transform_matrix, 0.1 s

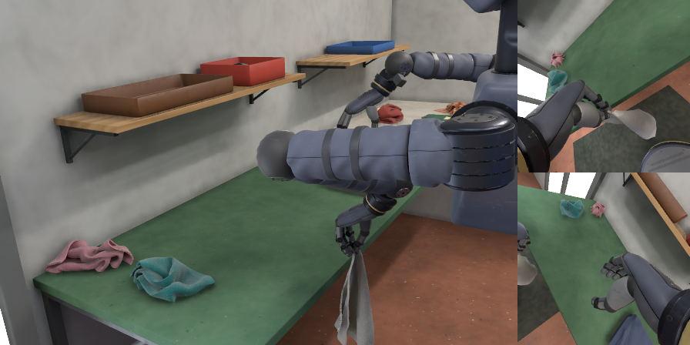R 450 -269 283, 0 0 -100, 87 50 0, 52, tips 15 13 125, 21 81 126, 4 80 125, -12 81 122, -27 83 110. L 364 -28 73, 0 0 -100, -100 3 0, 0, tips 13 -42 124, 22 -51 126, 8 -53 127, -13 -47 122, -28 -49 109. Base. Camera -52 992 647, 53 -79 -32, -84 -54 -5
right matrix: -0.501 0.866 -0.001 0.450 0.866 0.501 -0.001 -0.269 0.000 -0.001 -1.000 0.283; gripper: 0.052; thumb: 0.015 0.013 0.125; index: 0.021 0.081 0.126; middle: 0.004 0.080 0.125; ring: -0.012 0.081 0.122; little: -0.027 0.083 0.110
left matrix: -0.028 -1.000 -0.002 0.364 -1.000 0.028 0.001 -0.028 -0.001 0.002 -1.000 0.073; gripper: 0.000; thumb: 0.013 -0.042 0.124; index: 0.022 -0.051 0.126; middle: 0.008 -0.053 0.127; ring: -0.013 -0.047 0.122; little: -0.028 -0.049 0.109
base: 0.000 0.000 0.000

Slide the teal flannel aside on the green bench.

right matrix: -0.501 0.866 -0.001 0.451 0.866 0.501 -0.001 -0.269 -0.001 -0.002 -1.000 0.283; ring: -0.013 0.082 0.122
left matrix: -0.026 -1.000 -0.002 0.378 -1.000 0.026 0.001 -0.028 -0.001 0.002 -1.000 0.063; thumb: 0.022 -0.086 0.097; index: 0.018 -0.023 0.112; middle: 0.005 -0.038 0.118; little: -0.028 -0.050 0.109
